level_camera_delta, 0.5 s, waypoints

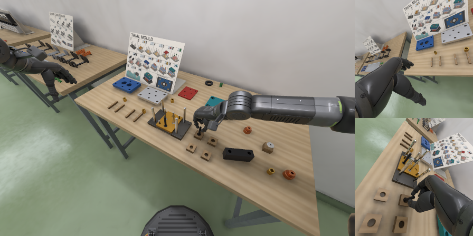R 103 462 358, 0 100 1, -70 -1 71, 5, tips 15 32 124, 16 61 126, 7 43 74, -10 41 66, -21 39 60. L -440 304 427, 0 100 0, 1 0 -100, 96, tips 15 12 123, 21 -106 124, 4 -106 125, -13 -107 122, -28 -104 102. Base. Head 0 46. Camera 527, 0 74 67, 100 0 0

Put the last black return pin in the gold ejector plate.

R500500500499500499495t500506499i501492499m500500500r500500499l500500500 L500500500500500499500 B500500500
